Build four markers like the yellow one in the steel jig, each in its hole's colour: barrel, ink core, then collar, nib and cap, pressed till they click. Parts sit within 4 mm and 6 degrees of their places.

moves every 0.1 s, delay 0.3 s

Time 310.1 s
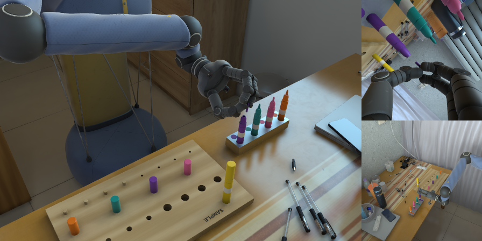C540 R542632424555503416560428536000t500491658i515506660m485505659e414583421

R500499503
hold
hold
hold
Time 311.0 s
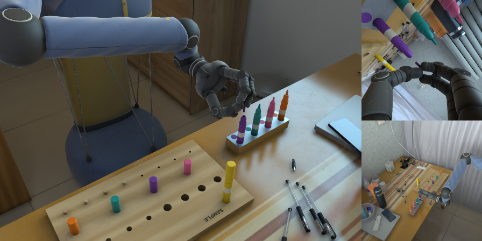C540 R541634426555502416559428536000t500491658i515506660m485505659e414585421

R500504501
R500504501
R500504502
R501504502
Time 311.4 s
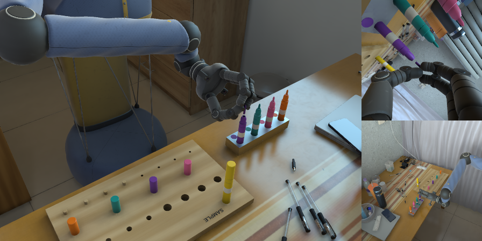C540 R541636425555502416558427536000t500491658i515506660m485505659e415584421

R501503502
R500502502
R500502502
hold
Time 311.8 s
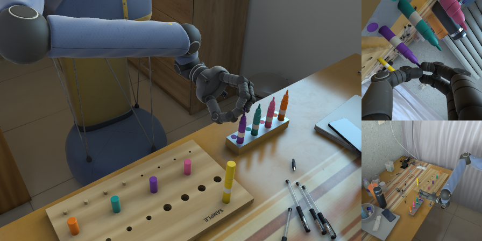C540 R541638425555502416558427536000t500491658i515506660m485505659e416584421

hold
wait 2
R500500502
R500502502
R500503501
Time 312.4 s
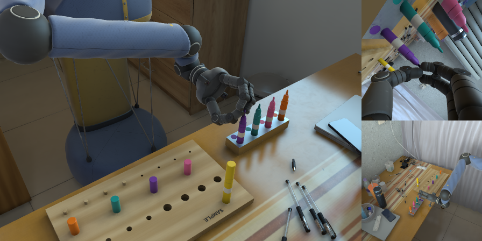C540 R541639426555502416558427536000t500491658i515506660m485505659e417584422

R500502501
hold
hold
hold
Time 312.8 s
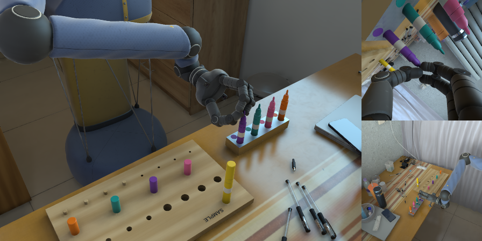C540 R541640425555502416558427536000t500491658i515506660m485505659e417584422

Rt500501500i500499500
Rt500499500i500501500m500501500
Rt500498500i500502500m500502500
Rt500496500i500504500m500504500
Rt500495500i500506500m500506500
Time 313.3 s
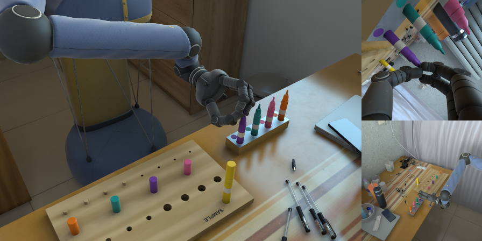C540 R541640425555502416558427536000t500491658i515506660m485505659e417584422

Rt500494500i500508500m500509500
Rt500495500
hold
hold
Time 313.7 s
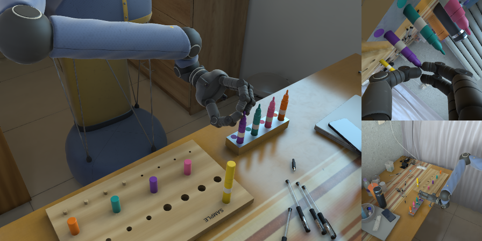C540 R541640425555502416558427536000t500487658i515510660m485509659e417584422

Rm500501500
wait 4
R501496502
R501492502
R500487502
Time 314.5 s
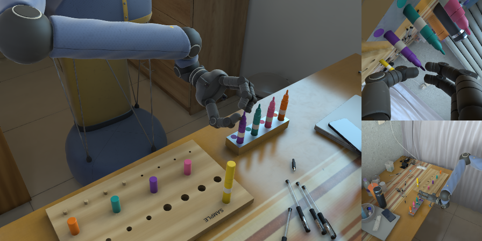C540 R541640425555502416558427536012t500482658i515516660m485516660e417584422

R500483502
R500480501
R500479501
R500479502500500499500e494500498
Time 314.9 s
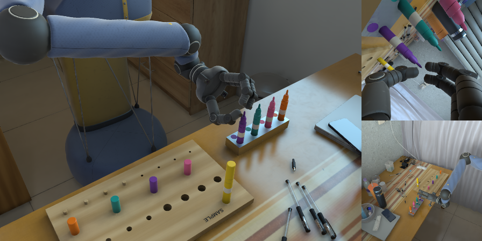C540 R541637426555502416558427536012t500482658i515516660m485516660e416584421

R500481502e496500498
R501486502e499497499
R501490502e500494499
R500495502e500495500
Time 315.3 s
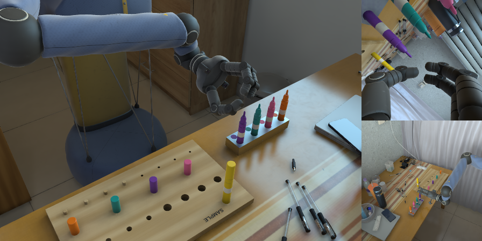C540 R541629426555502416558427536012t500482658i515516660m485516660e412585420

Re501495500
hold
hold
hold
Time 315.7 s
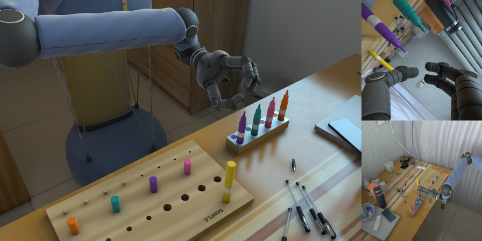C540 R541626425555502416558427536012t500482658i515516660m485516660e411585420

hold
Rt500497503i500503503m500503503
Rt500483514i500519514m500519514
Rt500458521i500545521m500545521
Rt500440515i500560514m500560515
Rt500449504i500552503m500552503
Rt500471498m500530497
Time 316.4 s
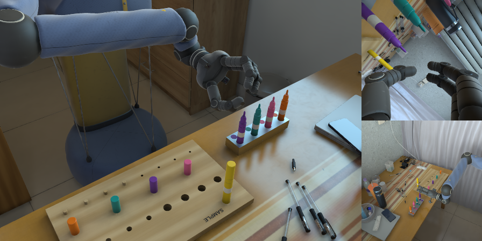C540 R541626425555502416558427536034t500471668i515528670m485528670e411585420

Rt500486497i500513497m500514497
Ri500505499
hold
R502497500t500508499i500491500m500491500
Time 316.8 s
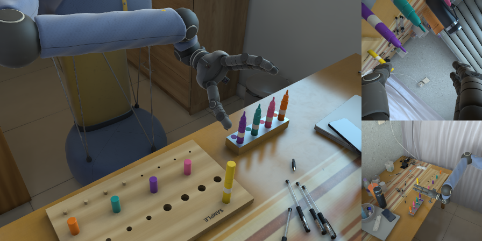C540 R541626425555502416558427536152t500413678i515587679m485587679e411585420

R503496498t500511500i500488500m500488500
R506493494t500511499i500490499m500489499
R511490488t500509499i500490499m500490499
R516486483t500507500i500489500m500489500
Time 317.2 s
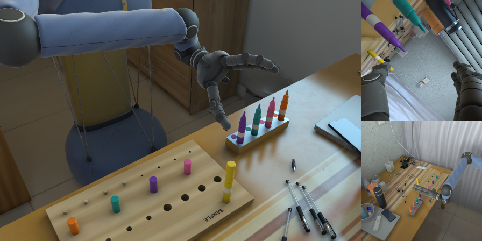C540 R542625425555502416557426536148t500414677i515584679m485585679e411585420

R519484479t500506500i500488500m500488500
R519482477500500502500t500506500i500488500m500487500
R519481478500500505500t500507500i500488500m500488500
R516484482501500510500t500507500i500488500m500488500
